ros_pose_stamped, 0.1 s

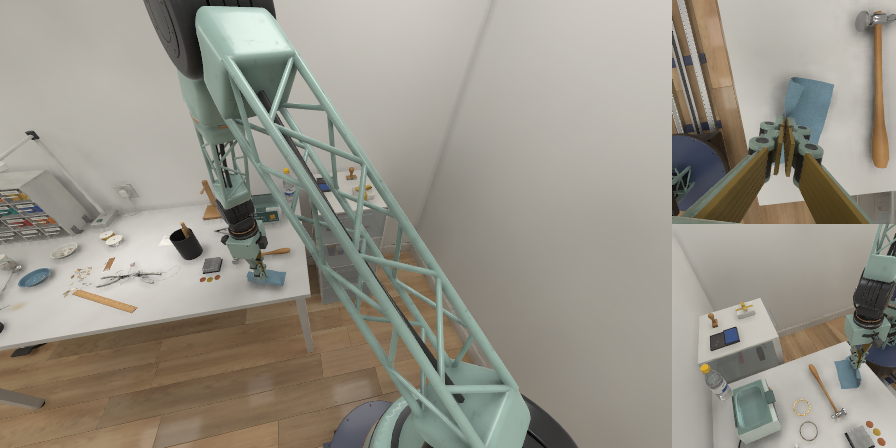R 638 390 77, -1 -1 -100, 96 -27 -1, 2. Camera 62 195 829, 73 -14 -67, -19 -98 0
pose: {position: {x: 0.6382, y: 0.3897, z: 0.0772}, orientation: {x: 0.797, y: 0.604, z: -0.005, w: 0.000}}
gripper: {position: 0.0015}

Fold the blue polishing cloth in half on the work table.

pose: {position: {x: 0.6625, y: 0.3839, z: 0.0722}, orientation: {x: 0.802, y: 0.598, z: 0.001, w: -0.002}}
gripper: {position: 0.0000}
